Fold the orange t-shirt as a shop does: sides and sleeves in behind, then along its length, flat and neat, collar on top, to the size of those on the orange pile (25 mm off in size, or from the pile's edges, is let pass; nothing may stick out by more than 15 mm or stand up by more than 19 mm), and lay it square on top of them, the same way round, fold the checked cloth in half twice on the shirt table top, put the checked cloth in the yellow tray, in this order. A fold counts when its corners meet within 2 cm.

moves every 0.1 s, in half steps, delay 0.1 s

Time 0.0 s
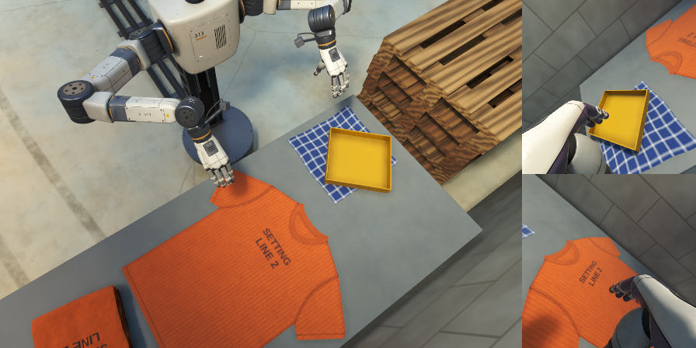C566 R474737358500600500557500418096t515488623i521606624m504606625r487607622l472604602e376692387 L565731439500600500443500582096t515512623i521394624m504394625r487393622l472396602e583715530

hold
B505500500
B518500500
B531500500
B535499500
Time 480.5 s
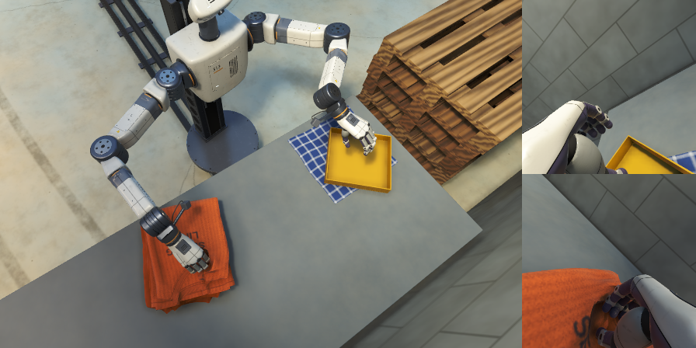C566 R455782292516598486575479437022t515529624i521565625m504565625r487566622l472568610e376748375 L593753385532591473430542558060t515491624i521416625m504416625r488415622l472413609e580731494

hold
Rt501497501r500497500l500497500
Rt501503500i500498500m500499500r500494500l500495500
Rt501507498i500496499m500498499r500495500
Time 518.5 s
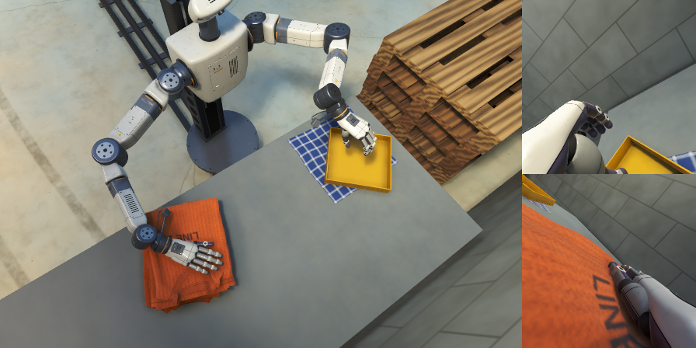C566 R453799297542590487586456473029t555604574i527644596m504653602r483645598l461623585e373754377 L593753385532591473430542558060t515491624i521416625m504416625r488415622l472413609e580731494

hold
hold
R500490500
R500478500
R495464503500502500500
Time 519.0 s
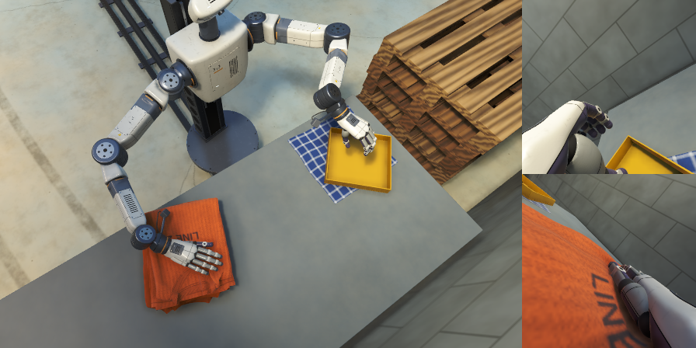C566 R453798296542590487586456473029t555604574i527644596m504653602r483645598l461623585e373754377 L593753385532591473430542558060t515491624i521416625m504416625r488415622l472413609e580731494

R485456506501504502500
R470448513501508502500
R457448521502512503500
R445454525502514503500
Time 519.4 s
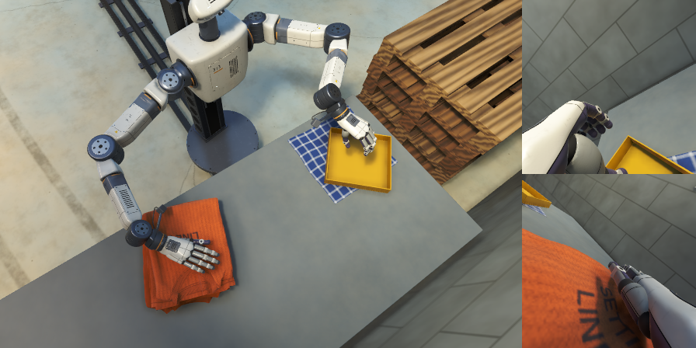C566 R450790298541590486585457470029t555604574i527643597m504653602r482645598l461623585e369751379 L593753385532591473430542558060t515491624i521416625m504416625r488415622l472413609e580731494

R437460528503516505500
R436468529503518505500
R434470530503518505500
R434472530503516505500
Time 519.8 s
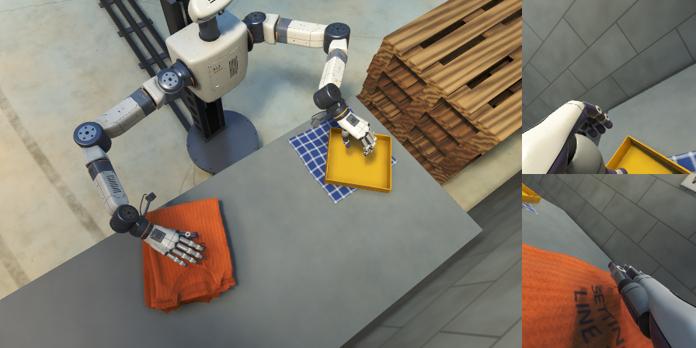C566 R438782303536592483583460460029t555604574i527643597m504653602r482645598l461623585e359745388 L593753385532591473430542558060t515491624i521416625m504416625r488415622l472413609e580731494

R432472531503516505500e459476552
R434476530503518505500
R431478529503518505500
R428482528503518505500
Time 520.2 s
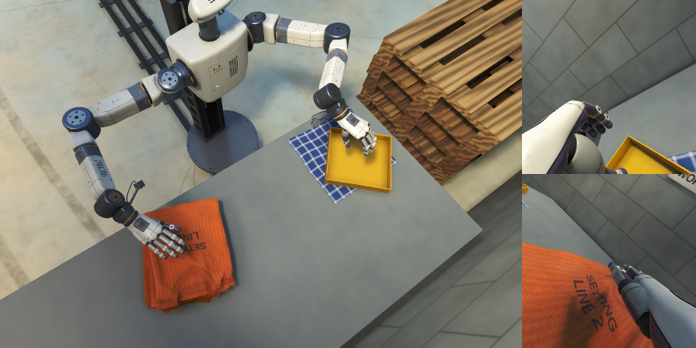C566 R424776309530593481578464449029t555604574i527643597m504653602r482645598l461623585e350739400 L593753385532591473430542558060t515491624i521416625m504416625r488415622l472413609e580731494

R427482527505518504500
R429486526505520504500
R429488526505520504500
R426490525504518502500
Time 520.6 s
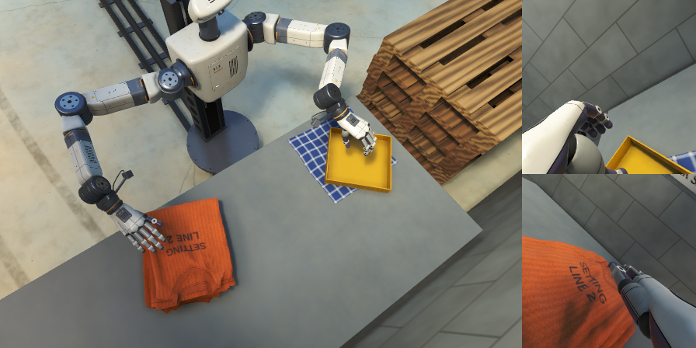C566 R409773314525595479572468438029t555604574i527643597m504653602r482645598l461623585e344734411 L593753385532591473430542558060t515491624i521416625m504416625r488415622l472413609e580731494

R426490525504518502500
R426492525505520504500
R428492524503520505500
R438492521502516503500
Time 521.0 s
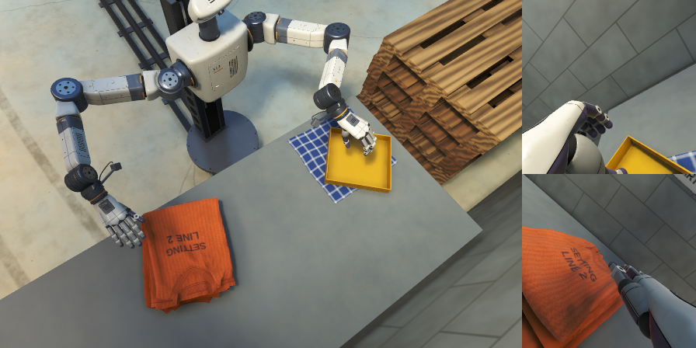C566 R394771319520596479563471428029t555604574i527643597m504653602r482645598l461623585e340729422 L593753385532591473430542558060t515491624i521416625m504416625r488415622l472413609e580731494

R447492517504514502500
R460496512504510502500
R473498509501508502500
R485498506
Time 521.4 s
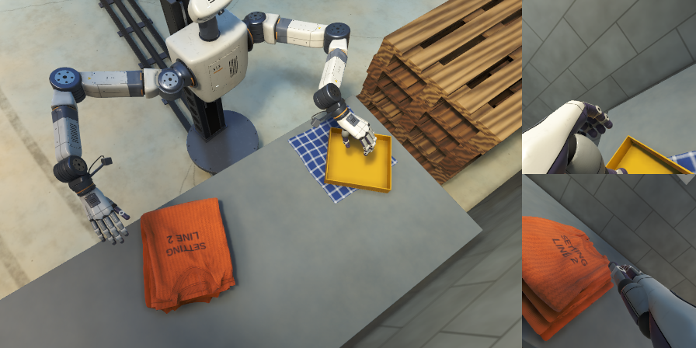C566 R382769323515596479556474421029t555604574i527643597m504653602r482645598l461623585e339726429 L593753385532591473430542558060t515491624i521416625m504416625r488415622l472413609e580731494

hold
hold
hold
R508504493500502500500
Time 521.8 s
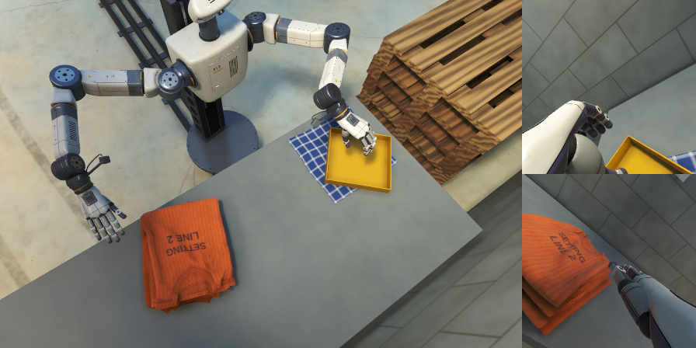C566 R380769324515596478555474421029t555604574i527643597m504653602r482645598l461623585e339726431 L593753385532591473430542558060t515491624i521416625m504416625r488415622l472413609e580731494

R513506487500504500500
R524508481497504499500
R531508474497506499500
R541512467496508498500
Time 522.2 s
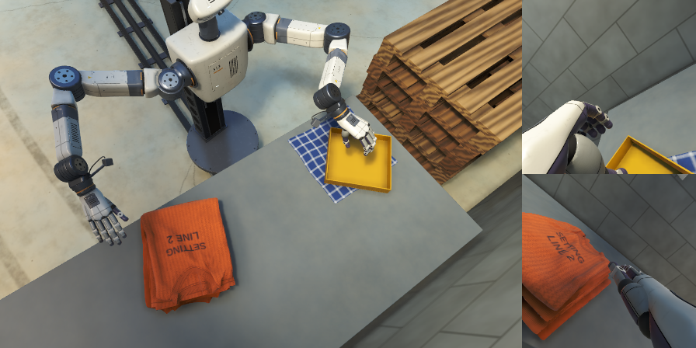C566 R383770321515596478553473419029t555604574i527643597m504653602r482645598l461623585e339725429 L593753385532591473430542558060t515491624i521416625m504416625r488415622l472413609e580731494

R547514461495510499500
R551516461494510497500e525468455
R551516461494512497500
R550516459494512497500
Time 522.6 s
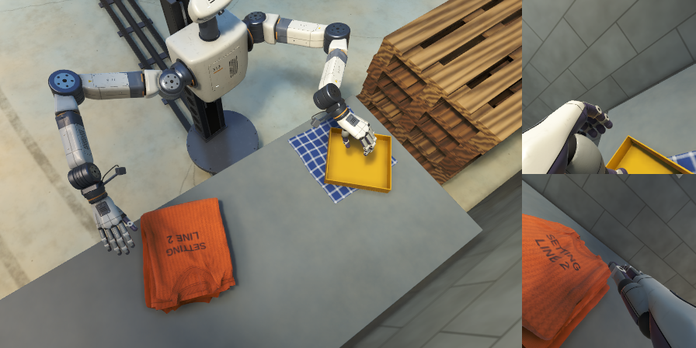C566 R392773314514595474547470417029t555604574i527643597m504653602r482645598l461623585e343720421 L593753385532591473430542558060t515491624i521416625m504416625r488415622l472413609e580731494

R548514460495510499500
R541512467495508499500
R531510474495508499500e540460462
R524506479495506499500e542462466
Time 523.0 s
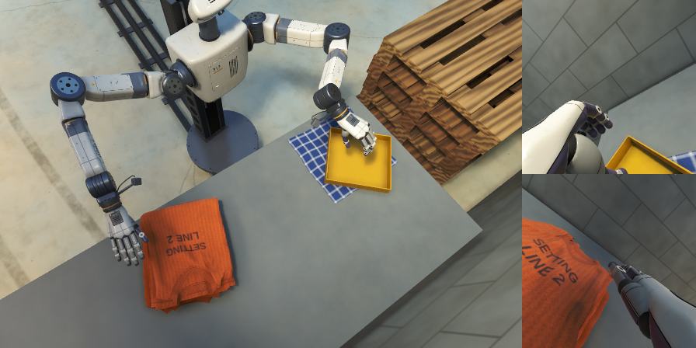C566 R401776306514594470541467415029t555604574i527643597m504653602r482645598l461623585e351711411 L593753385532591473430542558060t515491624i521416625m504416625r488415622l472413609e580731494

R527508479496506498500e533476469
R532512476498506497500e498536473
R540512469496508498500
R540514462495510496500
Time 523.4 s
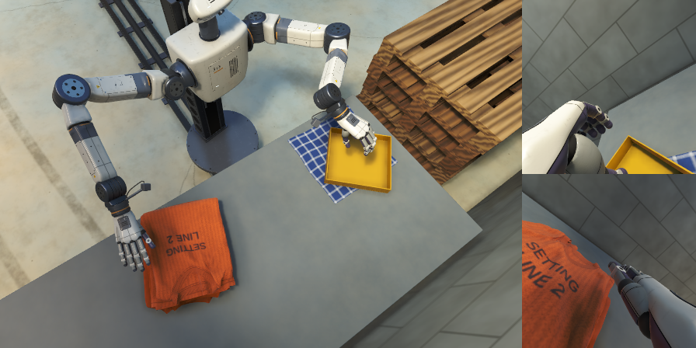C566 R407778302513593467537464414029t555604574i527643597m504653602r482645598l461623585e356708405 L594753385532591473430542558060t515491624i521416625m504416625r488415622l472413609e580731494

R542518461494510497500
R548526463495510499500
R548532463493512500500
R540540465495512499500
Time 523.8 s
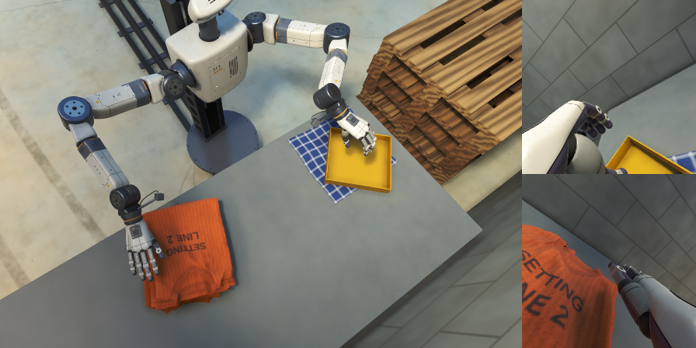C566 R416781294513592463530461413029t555604574i527643597m504653602r482645598l461623585e354727397 L593753385532591473430542558060t515491624i521416625m504416625r488415622l472413609e580731494

R537546469495510499500
R526542478495506499500
R514532489
R503524498
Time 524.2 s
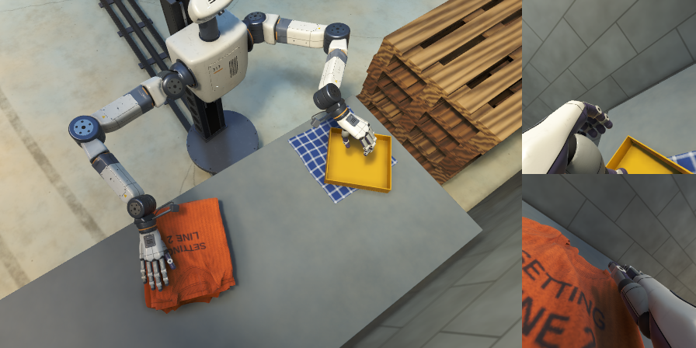C566 R424790288511590459524457413029t555604574i527643597m504653602r482645598l461623585e358741390 L593753385532591473430542558060t515491624i521416625m504416625r488415622l472413609e580731494

R498522501
R498520501
R500520500
R500518500
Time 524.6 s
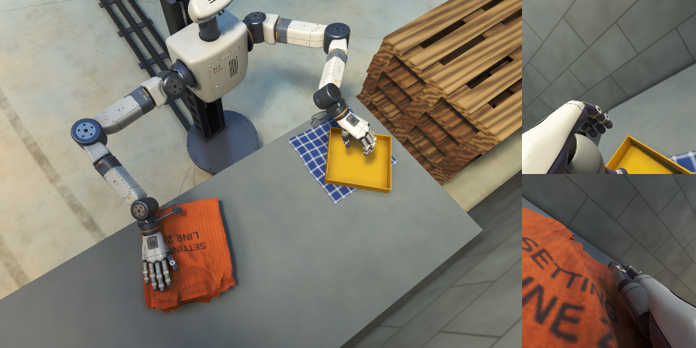C566 R424794287511590458524456413029t555604574i527643597m504653602r482645598l461623585e358742389 L593753385532591473430542558060t515491624i521416625m504416625r488415622l472413609e580731494

hold
hold
hold
R501500502
R501504502
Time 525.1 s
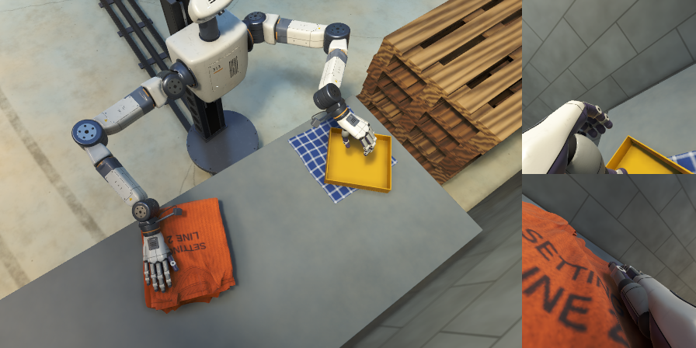C566 R424796287511590458524456413029t555604574i527643597m504653602r482645598l461623585e359743389 L593753385532591473430542558060t515491624i521416625m504416625r488415622l472413609e580731494

R500508500
R500510500
R500510500
R501510502
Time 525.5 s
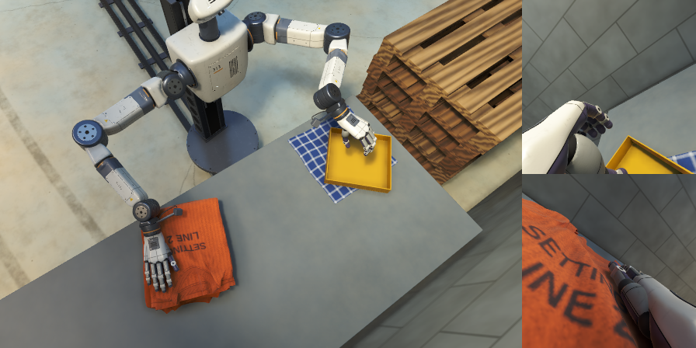C566 R424798287511590458524456413029t555604574i527643597m504653602r482645598l461623585e359743388 L593753385532591473430542558060t515491624i521416625m504416625r488415622l472413609e580731494

R501510502
R500510500
R500510500500502500500
R500512500
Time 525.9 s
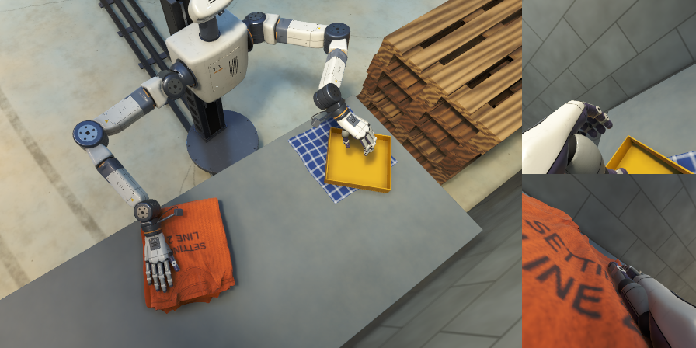C566 R424800288511590458524456413029t555604574i527643597m504653602r483646597l461623585e359744388 L593753385532591473430542558060t515491624i521416625m504416625r488415622l472413609e580731494

R500512500
R500514500r499498501
R500514500m500500501
R499502498500500500500
